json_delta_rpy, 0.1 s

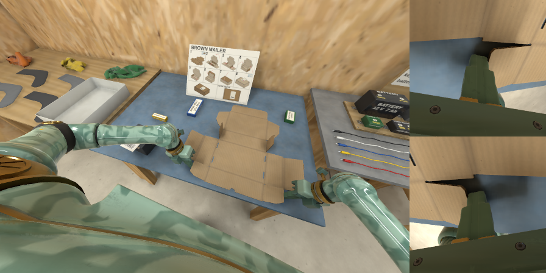R 376 -225 18, -2 39 -92, 5 -92 -39, 0. L 355 189 17, 1 -40 -92, 4 -92 40, 0. Base. Camera 129 27 599, 55 22 -80, 37 -93 0

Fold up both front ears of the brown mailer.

{"right": {"position": {"x": -0.2, "y": 3.7, "z": 3.3}, "rotation": {"roll": 4.0, "pitch": 0.0, "yaw": -0.4}}, "left": {"position": {"x": 0.2, "y": -3.7, "z": 3.3}, "rotation": {"roll": -3.8, "pitch": -0.4, "yaw": -0.1}}}
